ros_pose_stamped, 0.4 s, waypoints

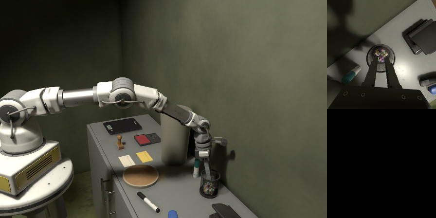R 354 -635 92, 2 -24 -97, -100 -7 -1, 20. Camera -599 -723 783, 88 28 -38, 32 -95 3
pose: {position: {x: 0.3536, y: -0.6346, z: 0.0923}, orientation: {x: 0.726, y: -0.677, z: 0.092, w: 0.082}}
gripper: {position: 0.0203}

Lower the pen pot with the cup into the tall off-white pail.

pose: {position: {x: 0.3277, y: -0.6327, z: 0.1226}, orientation: {x: 0.730, y: -0.675, z: 0.077, w: 0.073}}
gripper: {position: 0.0273}
